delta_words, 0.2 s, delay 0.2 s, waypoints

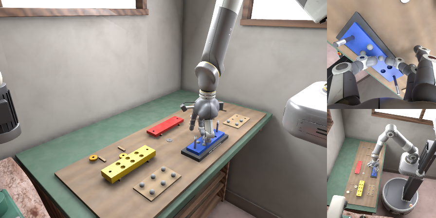R 165 470 785, 0 100 0, -10 0 100, 17, tips 0 -22 157, 30 95 176, 0 18 159, -30 97 176. Base. Camera 516, 0 40 92, 100 0 0

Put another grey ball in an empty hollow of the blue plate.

R right 1 up 10 away 1 tipaway 0 open 2t500500501i500527483m500502500r500521487 B500500500
